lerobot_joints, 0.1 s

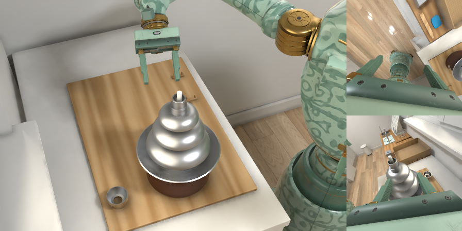R joints 89 113 -65 107 -60 70 -66, 407 -479 309, 68 51 -52, 60 -80 -1, 66. L joints 130 14 -95 80 160 -120 108, 487 38 314, 0 0 -100, 0 -100 0, 110. Torso joints 279. Base. Camera 1102 -75 1045, -60 -32 -74, -47 88 0
{"right_j1.pos": 89.2, "right_j2.pos": 113.0, "right_j3.pos": -64.8, "right_j4.pos": 107.4, "right_j5.pos": -60.1, "right_j6.pos": 69.7, "right_j7.pos": -66.1, "right_grip.pos": 60, "left_j1.pos": 130.5, "left_j2.pos": 14.0, "left_j3.pos": -95.4, "left_j4.pos": 80.2, "left_j5.pos": 159.8, "left_j6.pos": -120.0, "left_j7.pos": 107.6, "left_grip.pos": 100, "t1.pos": 278.5, "forward.pos": 0.0, "left.pos": 0.0, "turn_left.pos": 0.0}

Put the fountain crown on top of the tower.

{"right_j1.pos": 89.7, "right_j2.pos": 116.3, "right_j3.pos": -65.6, "right_j4.pos": 108.1, "right_j5.pos": -59.3, "right_j6.pos": 70.0, "right_j7.pos": -67.0, "right_grip.pos": 60, "left_j1.pos": 130.4, "left_j2.pos": 13.9, "left_j3.pos": -95.4, "left_j4.pos": 80.0, "left_j5.pos": 159.8, "left_j6.pos": -120.0, "left_j7.pos": 107.5, "left_grip.pos": 100, "t1.pos": 278.5, "forward.pos": -0.9, "left.pos": -3.3, "turn_left.pos": 1.6}
